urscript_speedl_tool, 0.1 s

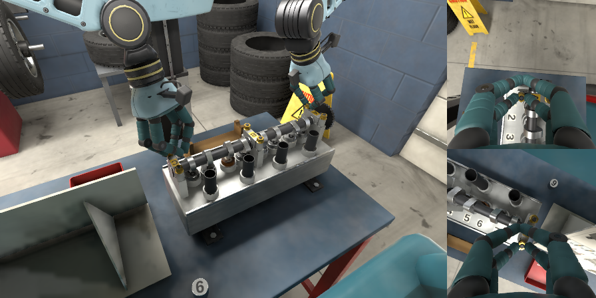R -95 315 356, 22 96 -17, -60 -1 -80, 0, tips 19 -8 128, 19 4 128, -19 12 130, -19 -11 131. L 226 314 546, 40 88 24, 53 -1 -85, 0, tips 19 7 128, 19 -4 127, -19 -12 131, -19 12 130. Base. Camera 509, 0 66 75, 100 0 0

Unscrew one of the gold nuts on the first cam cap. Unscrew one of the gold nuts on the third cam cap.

speedl(in_tool([-0.003, -0.032, 0.001, 0.61, -0.01, -2.05]), a=5) # right
rq_move(247) # right
set_thumb([0.000, 0.000, 0.000]) # right
set_index([0.000, 0.000, 0.000]) # right
set_middle([0.000, 0.000, 0.000]) # right
set_ring([0.000, 0.000, 0.000]) # right
speedl(in_tool([-0.001, -0.028, 0.004, 0.78, -0.33, -1.78]), a=5) # left
rq_move(252) # left
set_thumb([0.000, 0.040, 0.020]) # left
set_index([0.000, -0.070, 0.031]) # left
set_middle([0.000, -0.058, 0.030]) # left
set_ring([0.000, 0.061, 0.030]) # left
set_base([0.000, 0.000, 0.00])
